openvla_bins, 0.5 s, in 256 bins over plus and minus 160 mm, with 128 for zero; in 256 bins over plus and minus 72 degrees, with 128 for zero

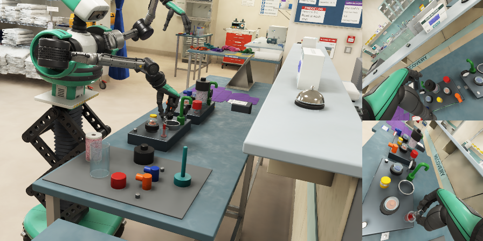R -63 -30 1378, -9 95 29, 75 -12 64, 12, tips 15 32 125, 24 58 125, 7 60 125, -10 41 59, -22 41 54. L -25 -454 1701, -8 94 33, -97 -15 18, 96, tips 15 12 123, 21 -106 124, 4 -106 125, -13 -107 122, -28 -104 102. Base. Camera 575, 8 -94 -33

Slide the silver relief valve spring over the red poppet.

125 156 138 128 128 128 0 128 125 128 129 129 128 128 128 128 128 128 130 128 127 130 128 128 128 128 128 128 255 128 128 128 128 128 128 128 128 128 128 128 128 128 128 128 128 128 128
